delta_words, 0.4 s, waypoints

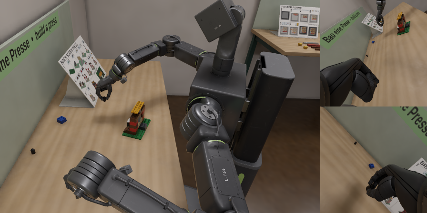R -222 600 933, -1 100 1, -99 -1 -15, 9, tips 13 29 104, 20 50 105, 6 51 105, -9 36 47, -18 35 43. L -150 534 371, 0 100 0, 60 0 -80, 0, tips 17 -37 67, 15 -39 104, 5 -37 63, -9 -33 56, -19 -33 50. Base. Camera 737, 4 56 83, 100 -8 0

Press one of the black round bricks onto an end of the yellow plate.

R left 1 down 1 tipaway 0 close 9t500509497i499496499m500495498r500500500l500500500 L right 0 tipaway 0t500500500i500499501m500500501r500500501l500500500 B470522377
